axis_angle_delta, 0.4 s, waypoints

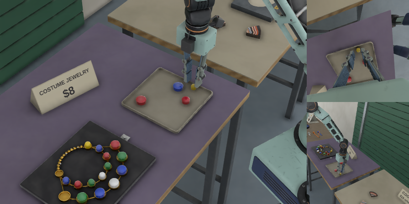R 464 66 50, 0 0 -100, -94 -35 0, 25. Base. Camera -402 746 1041, 60 -38 -71, -53 -85 0

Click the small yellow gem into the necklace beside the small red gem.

position: -0.2 -0.1 -1.7; rotation: -0.78 -0.62 0.06 0.2
